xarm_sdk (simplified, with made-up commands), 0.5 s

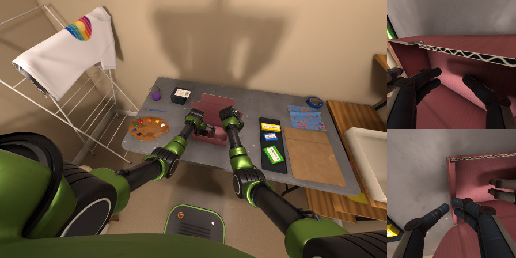R 656 -113 853, 27 8 -96, 4 100 9, 6, tips 0 -13 146, 12 9 144, -12 12 147. L 658 17 797, 15 -64 -75, 22 76 -61, 40, tips 0 30 146, 12 -27 146, -12 -28 146. Base. Camera 94 15 1650, 55 12 -83, 21 -98 0
right.set_servo_cartesian([656.4, -113.3, 852.7, 174.7, 15.3, 176.5])
right.set_gripper_position(40)
right.move_thumb(0.0, -12.7, 145.7)
right.move_index(11.5, 9.0, 144.3)
right.move_middle(-11.5, 11.8, 146.8)
left.set_servo_cartesian([658.5, 17.2, 796.6, -141.2, 15.0, 175.5])
left.set_gripper_position(270)
left.move_thumb(0.0, 30.0, 145.7)
left.move_index(11.5, -26.9, 146.1)
left.move_middle(-11.5, -27.5, 146.1)
base.move(0.0, 0.0, 0.0)

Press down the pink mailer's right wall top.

right.set_servo_cartesian([657.4, -114.0, 869.9, 175.3, 15.3, 176.5])
right.set_gripper_position(94)
right.move_thumb(0.0, -13.0, 145.8)
right.move_index(11.5, 20.5, 149.6)
right.move_middle(-11.5, 12.4, 146.9)
left.set_servo_cartesian([658.3, 17.3, 785.1, -141.0, 13.9, 175.5])
left.set_gripper_position(373)
left.move_thumb(0.0, 45.0, 147.7)
left.move_index(11.5, -27.2, 146.1)
left.move_middle(-11.5, -28.0, 146.1)
base.move(0.0, 0.2, 0.0)
